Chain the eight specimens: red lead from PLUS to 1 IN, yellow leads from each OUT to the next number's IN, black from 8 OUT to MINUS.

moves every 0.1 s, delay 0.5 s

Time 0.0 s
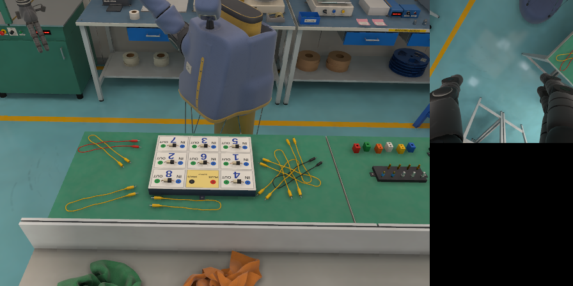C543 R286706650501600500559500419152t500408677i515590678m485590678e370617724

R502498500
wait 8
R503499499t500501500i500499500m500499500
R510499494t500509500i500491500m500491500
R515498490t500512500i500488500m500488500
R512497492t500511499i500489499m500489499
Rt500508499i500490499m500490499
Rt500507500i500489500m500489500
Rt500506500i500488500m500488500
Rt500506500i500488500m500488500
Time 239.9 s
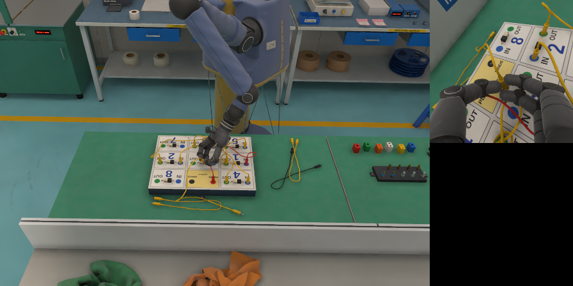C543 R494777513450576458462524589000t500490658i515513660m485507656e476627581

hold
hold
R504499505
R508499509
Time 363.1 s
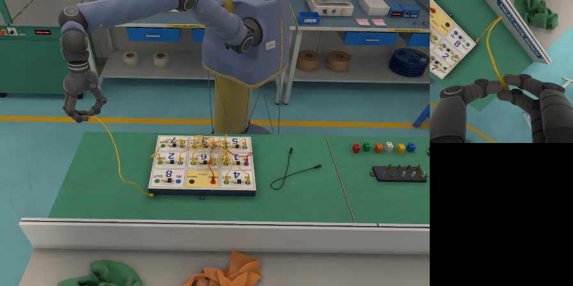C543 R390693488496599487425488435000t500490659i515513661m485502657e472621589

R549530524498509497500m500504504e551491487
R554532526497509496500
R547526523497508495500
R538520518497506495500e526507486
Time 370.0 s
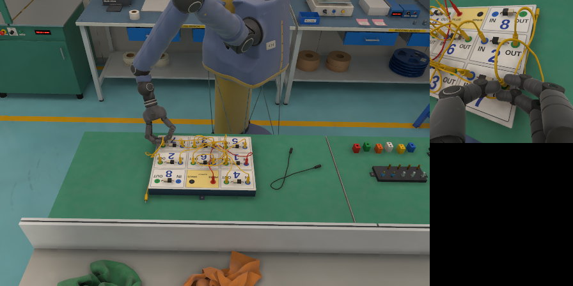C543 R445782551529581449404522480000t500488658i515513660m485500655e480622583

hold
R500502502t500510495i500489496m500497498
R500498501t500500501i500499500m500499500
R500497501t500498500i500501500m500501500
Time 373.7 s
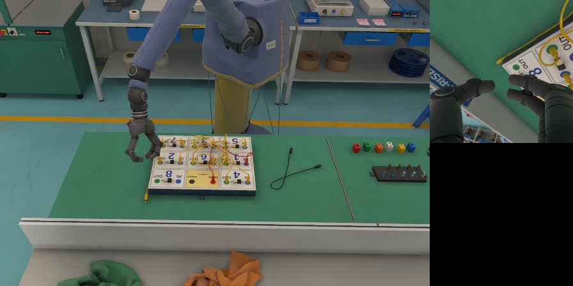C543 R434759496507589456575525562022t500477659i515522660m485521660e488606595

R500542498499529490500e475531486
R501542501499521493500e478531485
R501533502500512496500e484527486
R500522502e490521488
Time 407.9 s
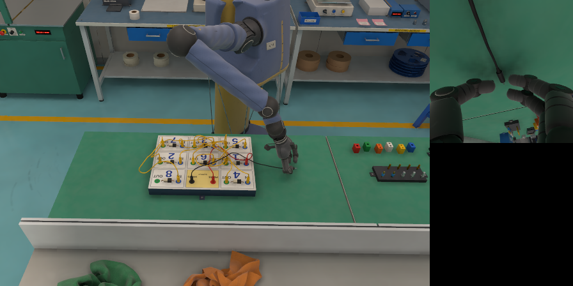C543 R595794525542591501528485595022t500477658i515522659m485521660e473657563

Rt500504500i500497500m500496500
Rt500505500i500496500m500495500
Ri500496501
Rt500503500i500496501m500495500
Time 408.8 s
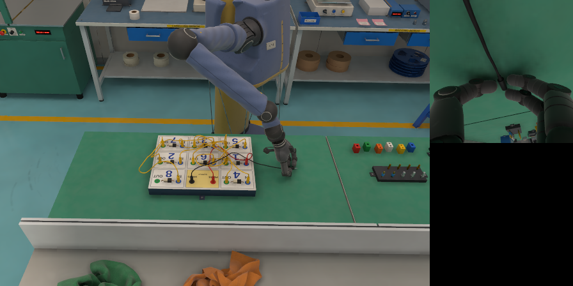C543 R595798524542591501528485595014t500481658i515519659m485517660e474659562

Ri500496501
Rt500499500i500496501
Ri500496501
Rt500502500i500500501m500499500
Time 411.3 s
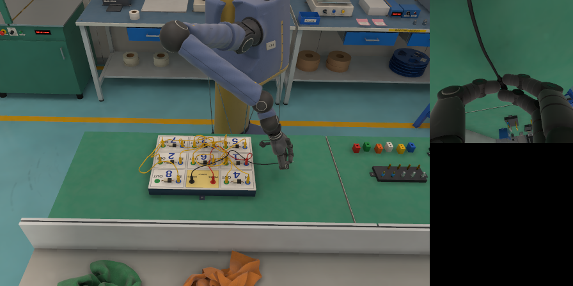C543 R588784522543590499524489596000t500487658i515511660m485504655e466652570

R451479488486483504500
R448487487485482505500
R447493487485481505500
R447497487485480506500e492487523
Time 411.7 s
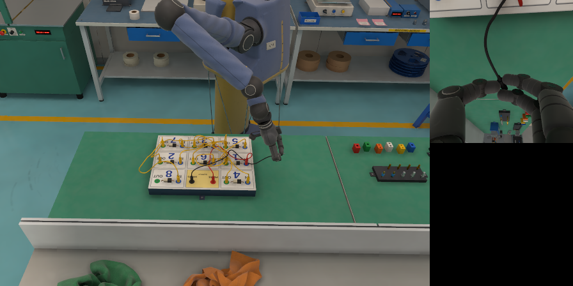C543 R574768519541591494508503600000t500487658i515511660m485503656e460637584

R447498488484481507500e490493521
R449498489484481507500i500482489m500501501e487498519
R449498489485481507500
R448499488485481508500
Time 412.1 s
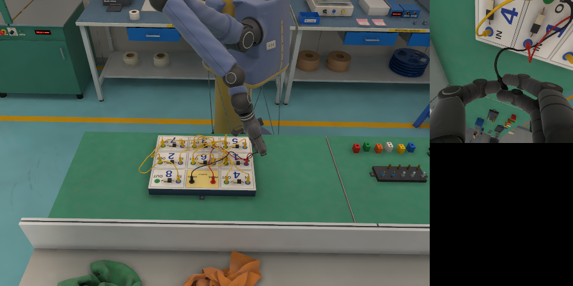C543 R553759513539591486481523595000t500487658i515511660m485502655e454627600

R447499487484481510500
R447499488485481510500
R447498488485482510500
R445498487485482510500i500482488m500502502
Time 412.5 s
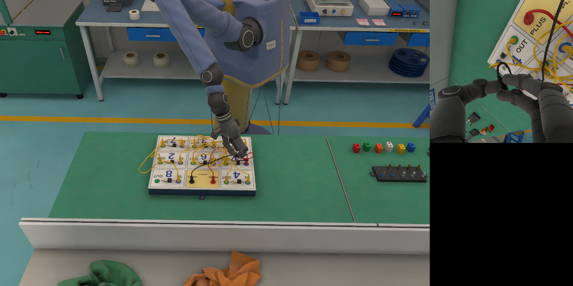C543 R529758506537590476451541577000t500487658i515511660m485502655e448623611

R444498486486483511500
R443498486486484511500t500514491i500484491m500496498
R444499487487484510500
R444500487488485510500
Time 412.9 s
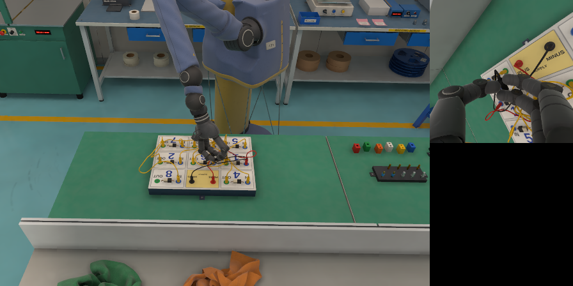C543 R506759500535588467427548548000t500488658i515511660m485502655e447619618

R446504488489487510500
R451515489490489509500
R459525491491490507500
R474533495494493506500
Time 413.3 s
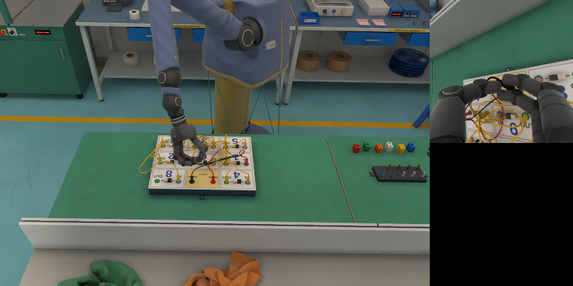C543 R482759493532585457411542516000t500488658i515511661m485502655e445618622

R489533500496496504500
R498523502
R501512502t500514491i500483491
R501504502t500511493i500486493m500499500
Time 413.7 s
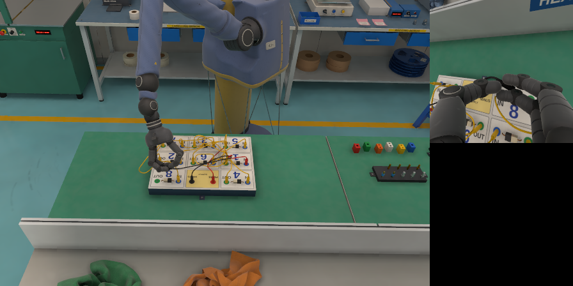C543 R458762487530581450405529490000t500489658i515511661m485502655e442623620

Rt500510494
R500499501
hold
hold
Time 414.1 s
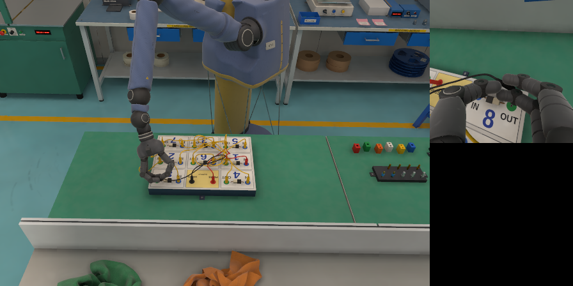C543 R450776486530580448405523480000t500489658i515511661m485502655e439631615

hold
R501497498501499502500
R502497493502498503500
R504497487504497506500
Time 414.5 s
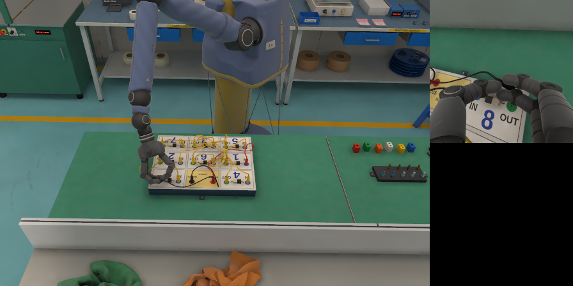C543 R450777486529580447404523481000t500489659i515511662m485502656e439632614

R504497483506496509500
R504495481507495511500
R504496482508494512500t500511493i500485493
R504497483508494512500e527504466
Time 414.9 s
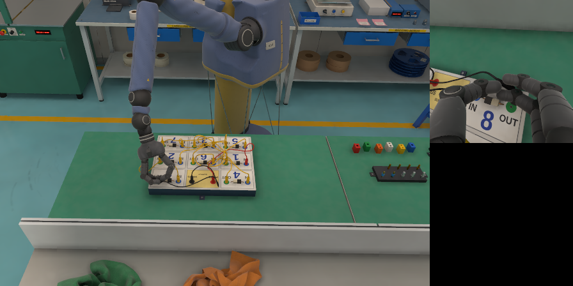C543 R451777485529581449404521480000t500489659i515511662m485502656e439631613

R504499484508494512500e526507467
R503501487508495511500t500513492i500484492m500497499
R503503488508495511500t500510494i500486493m500499500
R504505489508494510500t500508495i500488494m500501501
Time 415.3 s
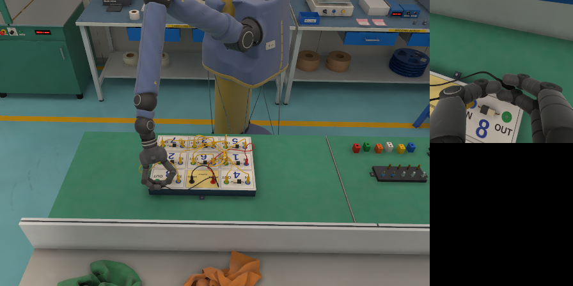C543 R452777477520589458404510475000t500489659i515511662m485502656e448629603

R503507491509494510500m500500501
R502508492509494509500t500510494i500486493m500499500
R503510493508494509500t500512492i500485492m500497498
R502512495508494509500
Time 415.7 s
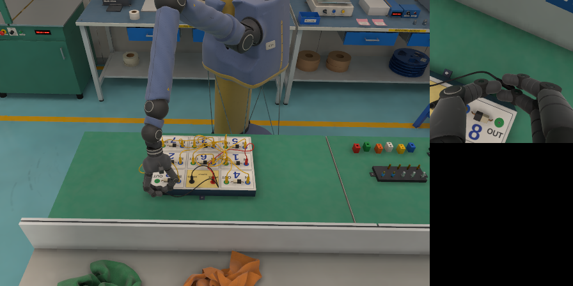C543 R453778470508596472406497467000t500489659i515511662m485502656e462629590

R502513496509495509500
R502517496509495508500t500510494i500486493m500499500
R502520497508495507500t500508495i500488494m500500501
R501520499505496504500
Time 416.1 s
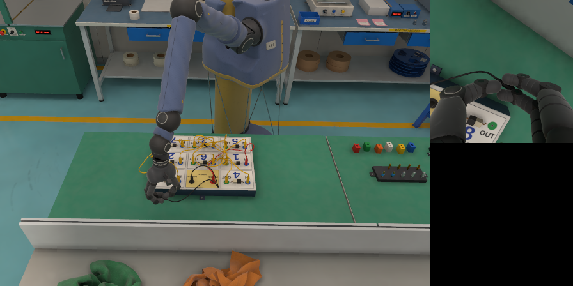C543 R454782466496599485410490457000t500489659i515510662m485502657e478631576

R500517501i500487494
R499512502t500511493i500486493m500498499
R500506502t500510494
R501502501t500508495i500488494m500500499
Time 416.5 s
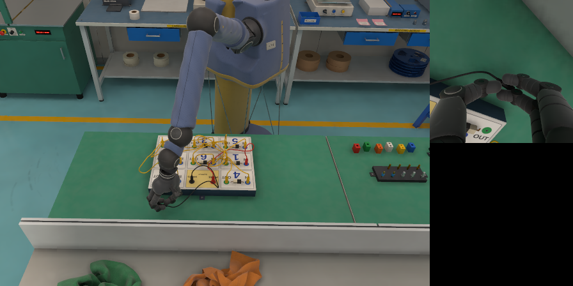C543 R454790464484599498416485448000t500489659i515510663m485502657e494639563

R501499501
Rt500509494i500487493m500499500
Rm500499500
Rt500508495i500488494
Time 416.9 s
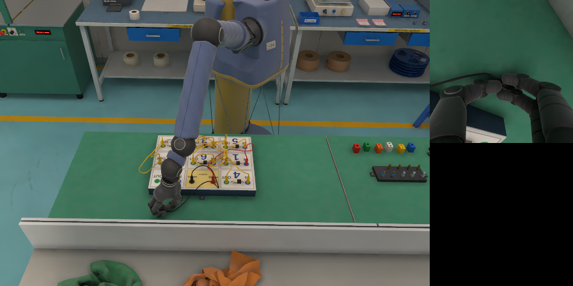C543 R454798464482598501418485445000t500489660i515510663m485502657e498646558

Rt500504496i500494495m500505501
Rt500495499i500504497m500513502
Rt500489499i500510497m500516502
Rt500488500i500511498m500516502
Rt500491500i500510499m500513502
Rt500497500i500504500m500506501
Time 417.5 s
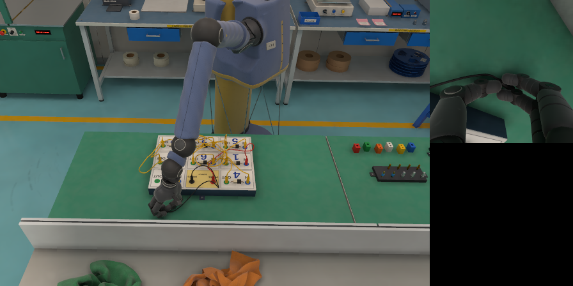C543 R454798464482598500418485445000t500489660i515510663m485502657e498646558

Rm500501500
Rm500499500
R500497501
hold
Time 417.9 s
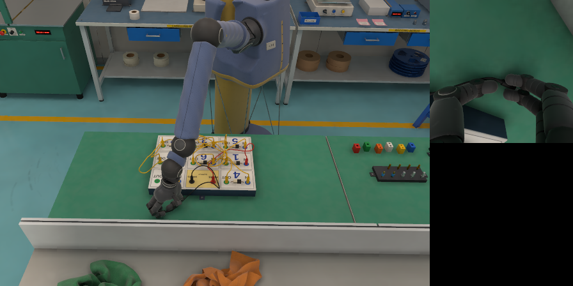C543 R454798464482598500418485445015t500480659i515518660m485517659e498646558

R500495501
R500493502
R500488502
R500484502500498501500
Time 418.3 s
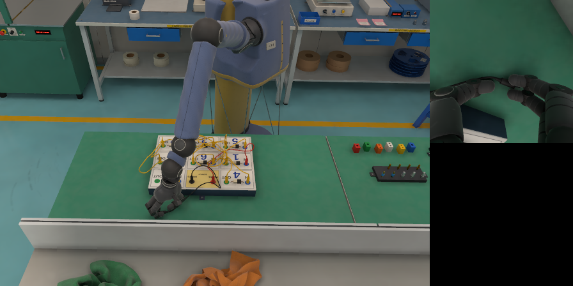C543 R454798464482598500418485445023t500477658i515522660m485522660e498646558

R499485501502490504500
R499487501505480508500
R499490500507475511500
R498492500507475511500e541509486
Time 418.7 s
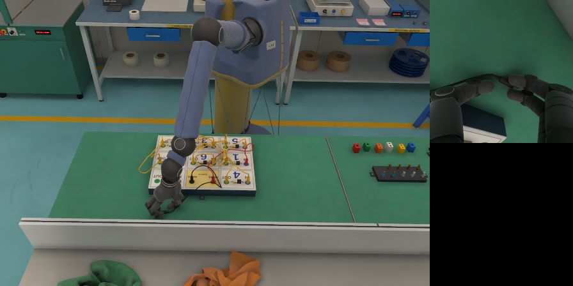C543 R454797464482598500418485445023t500477659i515522660m485522660e498645558

R497493500508477510500e539512487
R496493501508479509500e547517485
R497494501506485507500e544519486
R498495501503491504500e530517490
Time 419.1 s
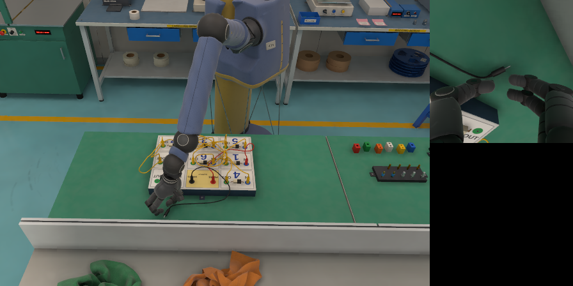C543 R454792464476597500428482432023t500477659i515522660m485522660e506642558

R498496501501496502500
hold
hold
hold
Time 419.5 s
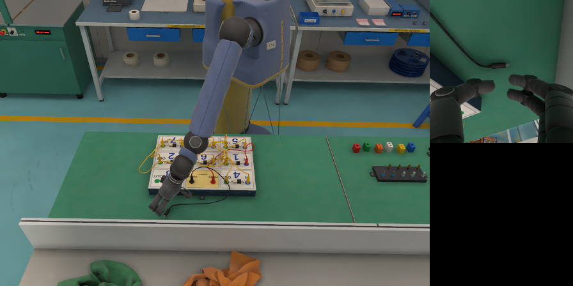C543 R452789463461592500460483410023t500477659i515522660m485522660e526644553

hold
R501497501
R501497501
hold
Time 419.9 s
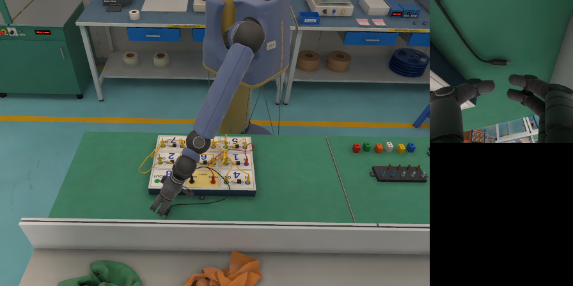C543 R451788463457590500468485406023t500477659i515522660m485522660e535646551

hold
R502487501
R504476501499502499500
R505471501494512499500
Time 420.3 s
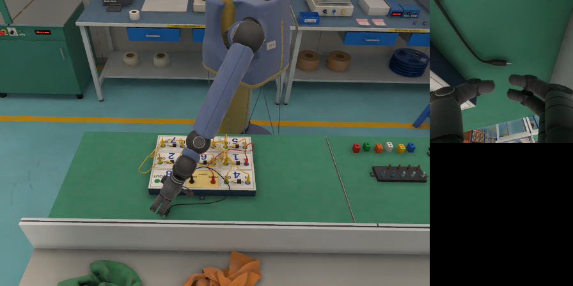C543 R451788463457590500468485406023t500477659i515522660m485522660e535646551

R503474501487524498500
R501482501482534497500
R500490501479540496500
R500493501479541496500
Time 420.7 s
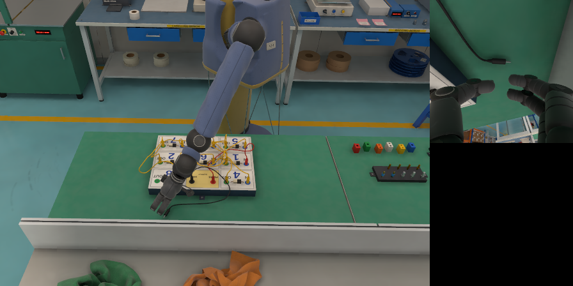C543 R452785463458591500468485407023t500477659i515522660m485522660e536645552

R501493501479542495500
R501493502479543494500
R501493503479543494500
R501493502479543493500
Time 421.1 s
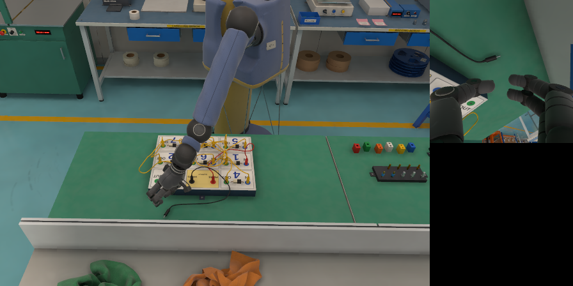C543 R453776463460592497433469432023t500477659i515522660m485522660e529635558

R501495501480542493500
R501498501481543492500
R501501501481543491500
R501502501482543490500
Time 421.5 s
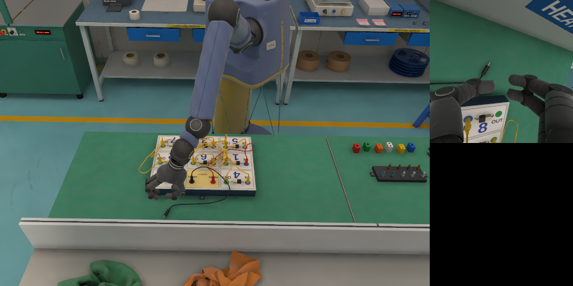C543 R453774462464593491407464499023t500477659i515522660m485522660e513630564

R501502502482543490500
R500502502482543490500
R501503502483543488500
R501503502483543487500
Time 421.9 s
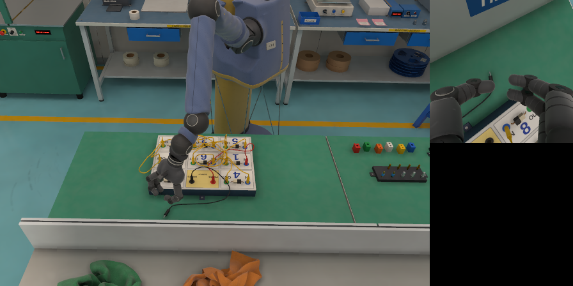C543 R454773462467593486426484565023t500477659i515522660m485522660e494629570

R500503501484543488500
R500502501484543487500
R501503502484543486500e470526507
R501503502485543485500
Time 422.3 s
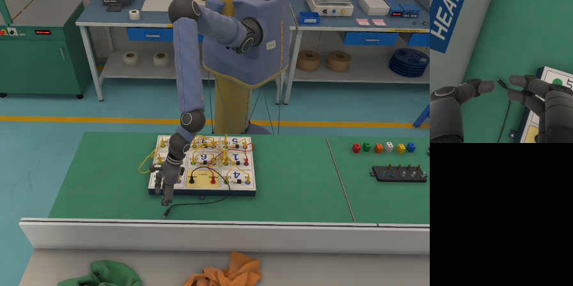C543 R454774462471593480483515597023t500477659i515522660m485522660e475634576

R501502502486543485500
R500503502486542484500
R500504502486542484500
R501503501487543483500
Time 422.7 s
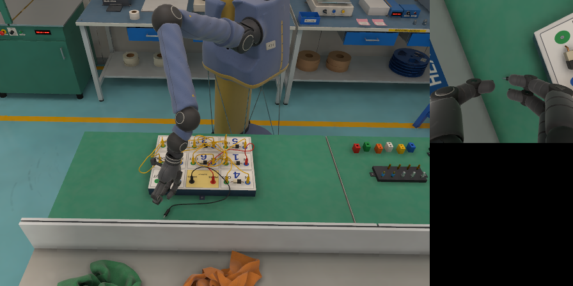C543 R455776462475593474549535579023t500477659i515522660m485522660e458644581

R501504501487543482500
R501504502487542482500
R501506502488540482500
R502511501491532485500
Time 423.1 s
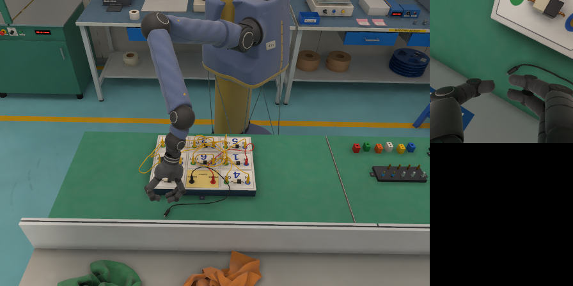C543 R455778462479593469593529523023t500477659i515522660m485522660e446654586

R503517500494522489500
R502518500497512495500
R501514501
R501507502
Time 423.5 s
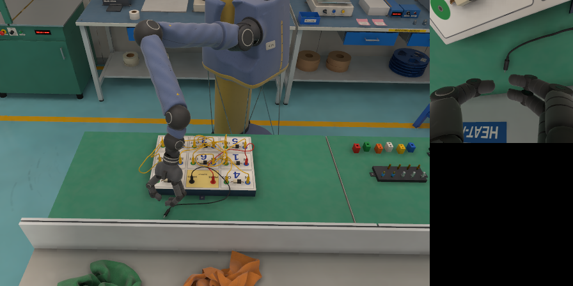C543 R455781462482591464590501457023t500477659i515522660m485522660e437664590

R500500502
hold
hold
hold
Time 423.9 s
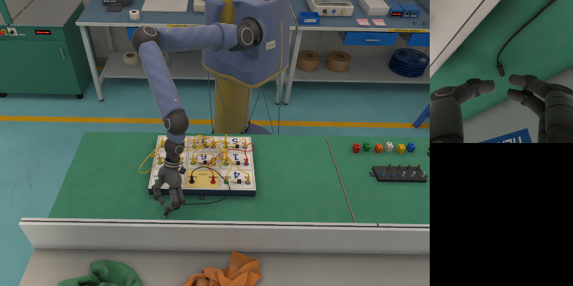C543 R456789461483591462573486433023t500477659i515522660m485522660e434671590

hold
R500503500
R501508500499500499500
R501514500
R500515500
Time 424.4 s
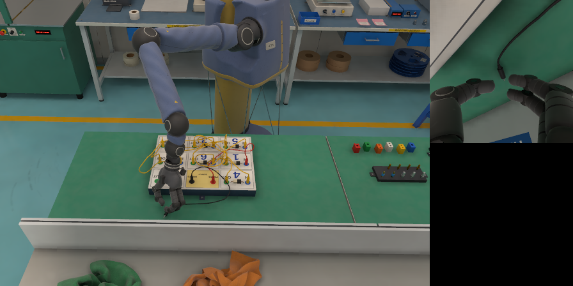C543 R456790462483591462574486434023t500477659i515522660m485522660e433671590

R500511500
R500506501
hold
R501499502
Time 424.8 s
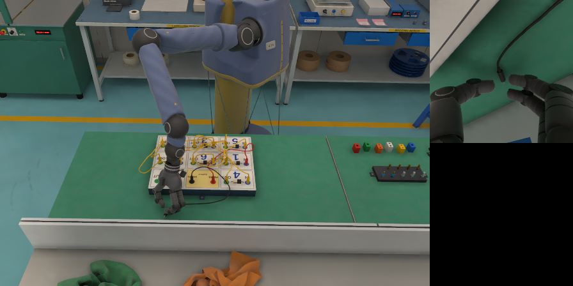C543 R456793461484591461573485434023t500477659i515522660m485522660e434672590

Rt500504500i500496500m500496500
Rm500495500
Rt500504500i500496500m500495500
Rt500503500i500496501m500495500
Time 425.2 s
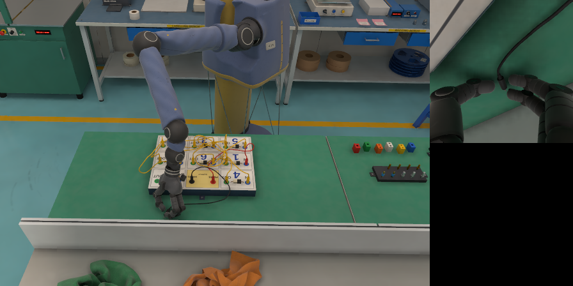C543 R456798461484591461573485434022t500477658i515522660m485522660e434675588

R500499501t500503500i500496501m500495500
Rt500503500i500496501m500501500
Rt500503500i500496500m500502500
Rt500504500i500496500
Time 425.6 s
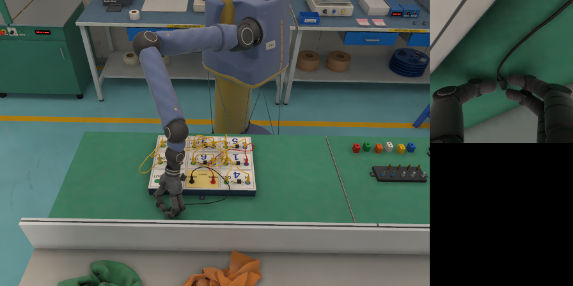C543 R457798461484591461573485434016t500480658i515519659m485518660e434675588

Rt500504500i500496501
Rt500504500i500496501
Rt500500499i500500501m500499499
Rt500502497i500498499m500497499
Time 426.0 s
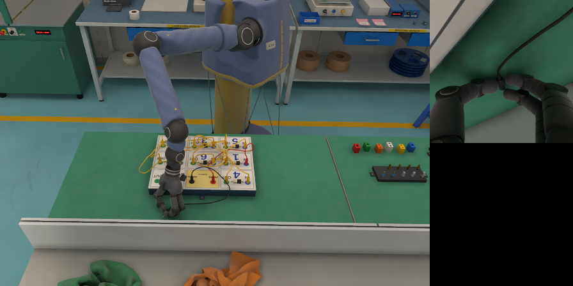C543 R457798461484591461573485434009t500484658i515516659m485515660e434675588

Rt500505496i500496498m500495498
Rt500506496i500495498m500495498
Rm500495498
Rt500507496i500495498m500496499
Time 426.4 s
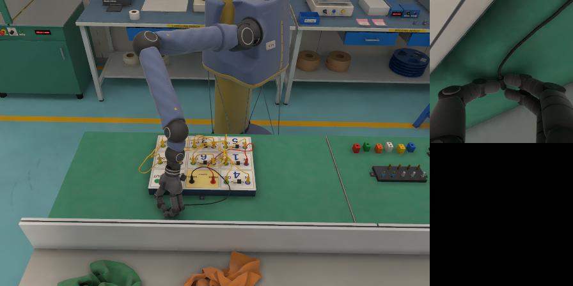C543 R457797461484591461573485434006t500486659i515514660m485517660e434675588

hold
Ri500494498m500498500
hold
hold
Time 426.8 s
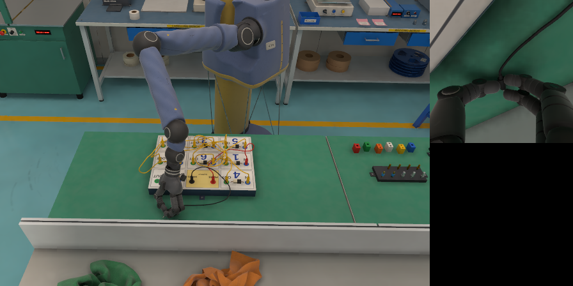C543 R457798461484591461573485434005t500486658i515513659m485514658e434675588

Rm500501502
hold
hold
R500490502t500508495i500491496m500500501
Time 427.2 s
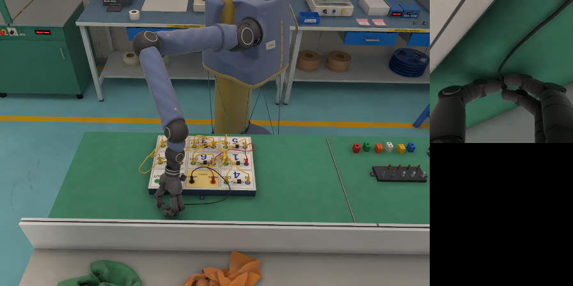C543 R456798461484591461573485434002t500487658i515514659m485511657e434675588

R500478503t500513492i500487494m500496499
R500462507503501498500
R499451512507502495500t500510493i500487494m500498500
R498447513511504491500t500510493i500486493
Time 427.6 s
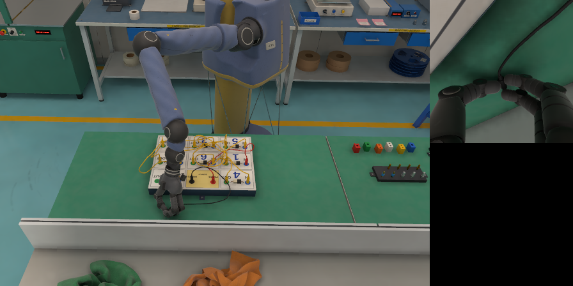C543 R457798461484591461573485434002t500487658i515514659m485510658e434675588

R498451513515505489500t500511492i500485492e509496492
R497456516517505488500t500513491i500484491m500500501
R497462519517505488500t500513490i500483490
R498472523516505489500
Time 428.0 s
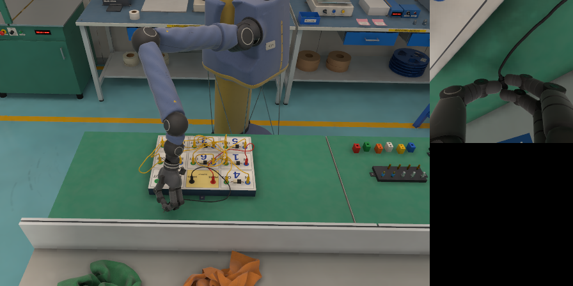C543 R457786463486592464573485433000t500489658i515514660m485507657e433671591

R498481526515505490500
R498486526514504491500e519493483
R497490526514504492500e525482483
R498493527514504492500e529480482
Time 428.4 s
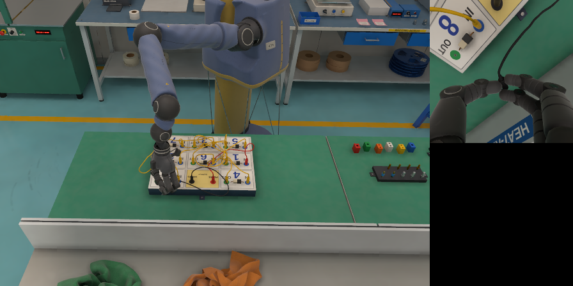C543 R456767469499599485566489425000t500490658i515514660m485507657e436666590

R498496527513504492500e530483480
R497499526512503493500e530487480
R497500525512503494500i500482489m500501502e531492478
R498502526512503494500e533495476
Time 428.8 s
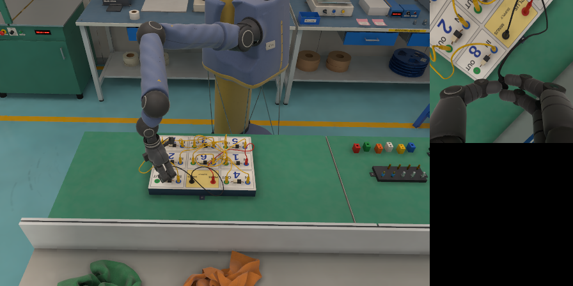C543 R455760480513599506559497420000t500490658i515514660m485507657e440663586

R498506525511503494500e535496474
R498512524510502495500e536500471
R497516523510502495500t500511491i500484490m500503503e536504471
R497521520510502495500t500509493i500485491m500505504e534511471
